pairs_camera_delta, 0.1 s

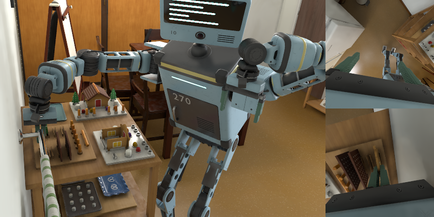R -455 114 1188, -13 90 41, -91 5 -40, 5. L 254 14 1059, -8 90 43, -80 -32 51, 110. Base. Camera 740, 8 -90 -43

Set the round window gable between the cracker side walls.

R: position x=+1 y=-9 z=-4 grip=+1 | L: position x=+0 y=+0 z=+0 | base forward=+0 left=+0 turn_left=+0.0
